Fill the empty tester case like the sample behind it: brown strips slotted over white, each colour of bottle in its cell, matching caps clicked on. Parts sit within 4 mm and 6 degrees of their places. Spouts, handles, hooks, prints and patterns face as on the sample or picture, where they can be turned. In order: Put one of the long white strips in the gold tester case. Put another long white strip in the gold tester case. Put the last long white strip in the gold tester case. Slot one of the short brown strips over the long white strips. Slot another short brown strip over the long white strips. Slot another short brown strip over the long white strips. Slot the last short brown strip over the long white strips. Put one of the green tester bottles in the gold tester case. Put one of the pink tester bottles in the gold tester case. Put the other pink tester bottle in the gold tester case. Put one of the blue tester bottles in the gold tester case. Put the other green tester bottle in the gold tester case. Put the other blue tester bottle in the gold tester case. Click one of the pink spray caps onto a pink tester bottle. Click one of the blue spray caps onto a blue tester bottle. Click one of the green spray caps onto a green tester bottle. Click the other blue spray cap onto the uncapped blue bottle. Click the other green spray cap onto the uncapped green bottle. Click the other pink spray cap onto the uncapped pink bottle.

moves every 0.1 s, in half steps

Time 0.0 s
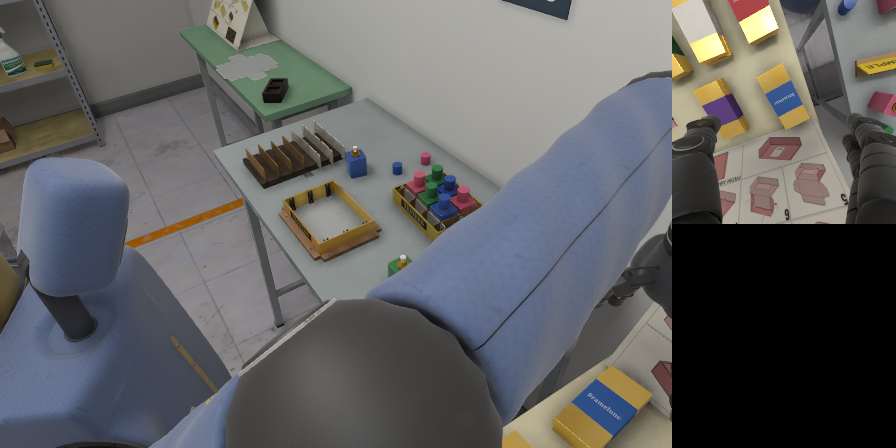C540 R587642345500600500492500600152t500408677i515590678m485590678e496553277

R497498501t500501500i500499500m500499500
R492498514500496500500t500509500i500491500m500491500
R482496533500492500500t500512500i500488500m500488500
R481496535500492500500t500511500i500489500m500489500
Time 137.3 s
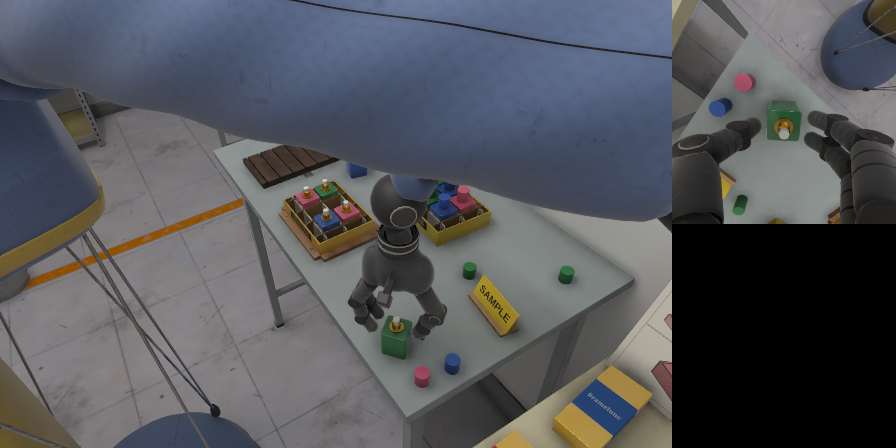C540 R511670382498600501408498540055t500460677i515538678m485537679e540527294

R497510501t500506500i500494500m500494500
R497504501t500506500i500494500m500494500
Rt500506500i500494500m500494500
Rt500506500i500494500m500494500
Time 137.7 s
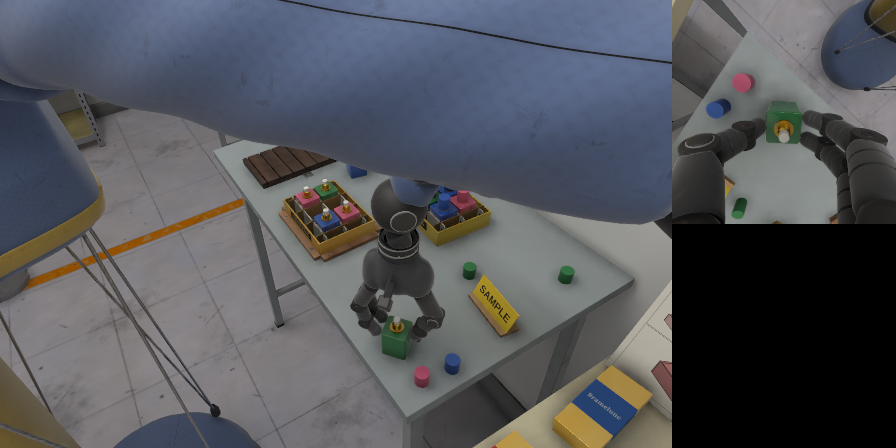C540 R511671382499600501408498540042t500466677i515532678m485531679e540527294

Rt500501499i500494499m500499499
Rt500504498i500498499m500496498
Rt500510497i500494498m500492498
R497494501t500516495i500491497m500489497
R497476501500496500500t500516495i500490497m500488497
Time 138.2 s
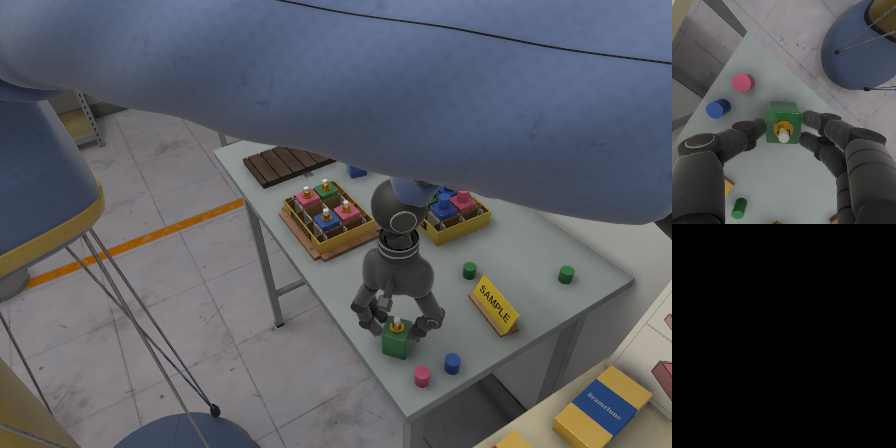C540 R511671382498600501408498540040t500468677i515530678m485530678e540527294

R496452503500492500500t500515496
R493428508500488500500e495470484
R491412516500482500500e498464492
R485410531498478499500
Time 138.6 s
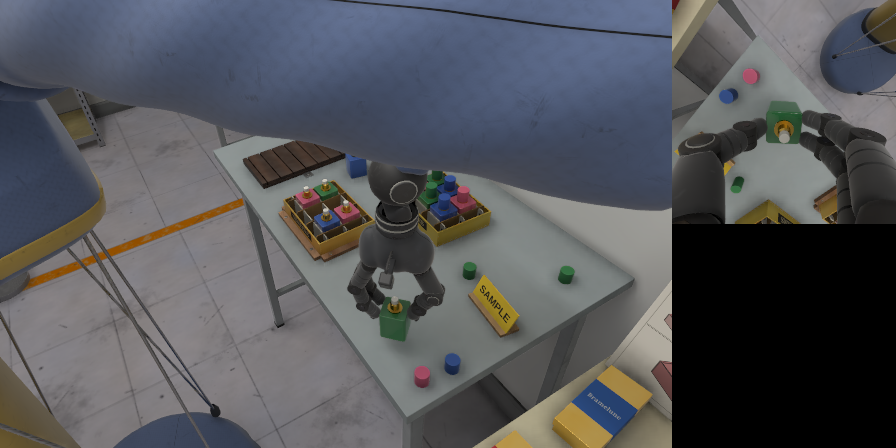C540 R510657384498600501405498531039t500468676i515530678m485530678e539522291

R478416547498478499500
R471434569498478499500
R462454584498478499500
R459474591499478502500e537484614
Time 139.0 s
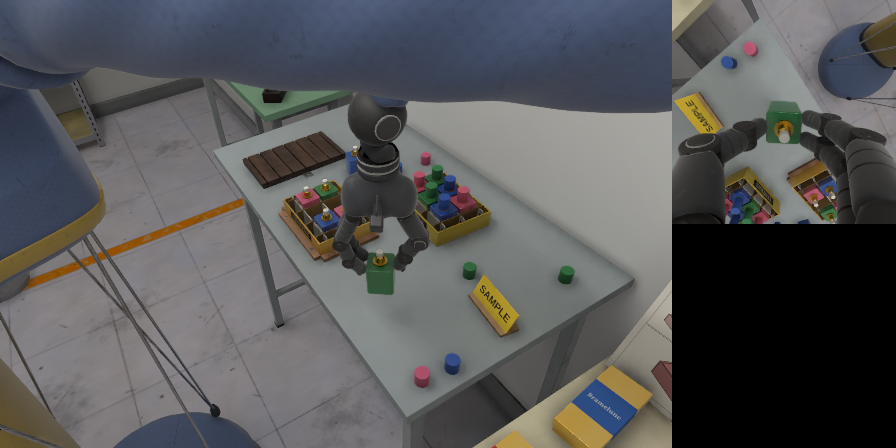C540 R504643398499600501401499514039t500468676i515530678m485530678e545517308

R458488593499476502500
R458496593500476500500
R456498592500478500500
R456494592502478501500e511498616
